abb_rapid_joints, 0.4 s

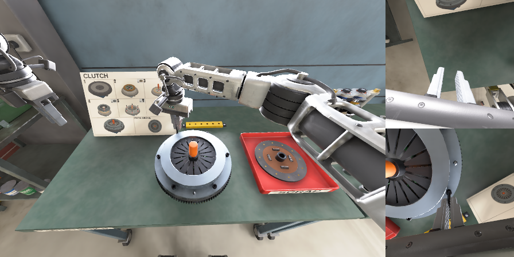R joints 86 -2 -87 63 -95 91 -96, 485 61 144, 0 0 -100, 32 95 0, 5. L joints 85 73 -71 95 -90 105 1, 419 419 233, 0 0 -100, -34 -94 1, 24. Torso joints 468. Base. Head 0 45. Camera 121 0 494, 71 0 -71, 0 -100 0
T_ROB_R: MoveAbsJ [85.7,-2.1,-87.2,63.2,-95.1,90.9,-96.3], vmax, fine, tool0;
T_ROB_R: g_MoveTo 5.2;
T_ROB_L: MoveAbsJ [84.7,73.5,-70.6,94.9,-89.9,104.6,1.1], vmax, fine, tool0;
T_ROB_L: g_MoveTo 23.7;
Set_torso [468.5];
Set_base [0.0,0.0,0.0];
Set_head [0.1,45.0];

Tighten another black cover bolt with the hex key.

T_ROB_R: MoveAbsJ [86.6,-3.0,-88.6,62.6,-93.9,89.6,-150.8], vmax, fine, tool0;
T_ROB_R: g_MoveTo 0.0;
Set_base [-0.2,0.2,0.0];
